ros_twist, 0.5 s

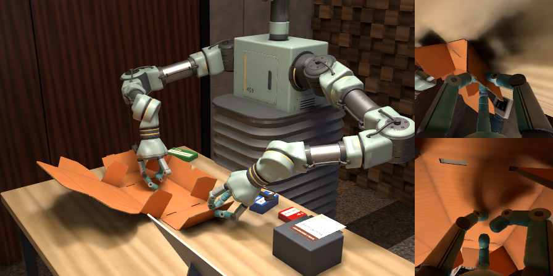R 495 -25 16, 7 26 -96, -91 41 4, 10, tips 0 1 145, 17 9 108, -16 10 108. L 474 247 48, 34 -62 -71, -1 75 -66, 2, tips 0 11 144, 7 -4 142, -7 -4 142. Base. Camera 1166 1147 657, -56 -76 -34, -80 60 -1

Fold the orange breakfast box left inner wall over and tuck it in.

right_twist: {linear: {x: 0.000, y: 0.000, z: 0.000}, angular: {x: 0.00, y: 0.00, z: 0.00}}
right_gripper: {position: 0.028}
right_thumb: {thumb_x: 0.000, thumb_y: 0.000, thumb_z: 0.000}
right_index: {index_x: 0.000, index_y: 0.000, index_z: 0.000}
right_middle: {middle_x: 0.000, middle_y: 0.000, middle_z: 0.000}
left_twist: {linear: {x: 0.000, y: -0.011, z: 0.022}, angular: {x: 0.12, y: 0.00, z: 0.00}}
left_gripper: {position: 0.000}
left_thumb: {thumb_x: 0.000, thumb_y: -0.006, thumb_z: -0.002}
left_index: {index_x: -0.006, index_y: 0.004, index_z: -0.002}
left_middle: {middle_x: 0.006, middle_y: 0.003, middle_z: -0.004}
cmd_vel: {linear: {x: 0.000, y: 0.000}, angular: {z: 0.000}}
